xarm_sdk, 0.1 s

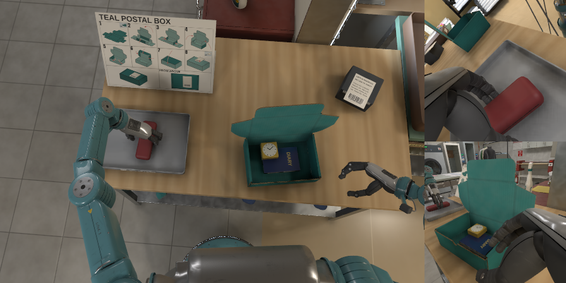R 309 -370 152, -13 70 -70, 96 26 9, 39, tips 15 20 124, 21 74 125, 4 74 125. L 543 256 26, 0 0 -100, 21 98 0, 68, tips 15 -5 125, 21 -88 126, 4 -89 125. Base. Camera 126 60 1249, 31 -3 -95, -8 -100 0
right.set_servo_cartesian([308.6, -369.6, 152.0, 173.1, -44.9, 110.1])
right.set_gripper_position(345)
right.move_thumb(15.1, 19.7, 124.1)
right.move_index(21.3, 73.5, 125.4)
right.move_middle(4.1, 73.8, 125.1)
left.set_servo_cartesian([543.4, 255.8, 25.7, 180.0, 0.0, 168.1])
left.set_gripper_position(606)
left.move_thumb(15.0, -5.1, 124.6)
left.move_index(21.4, -88.3, 125.8)
left.move_middle(4.0, -88.8, 125.5)
base.move(0.0, 0.0, 0.0)

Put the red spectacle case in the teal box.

right.set_gripper_position(349)
right.move_thumb(15.0, 19.8, 124.1)
right.move_index(21.3, 74.2, 125.3)
right.move_middle(4.1, 74.2, 125.0)
left.set_servo_cartesian([543.4, 256.0, 25.9, 179.9, 0.0, 168.1])
left.set_gripper_position(531)
left.move_thumb(15.0, -10.1, 124.5)
left.move_index(21.4, -85.3, 125.8)
left.move_middle(4.0, -83.8, 125.5)
base.move(-0.1, -0.1, 0.0)
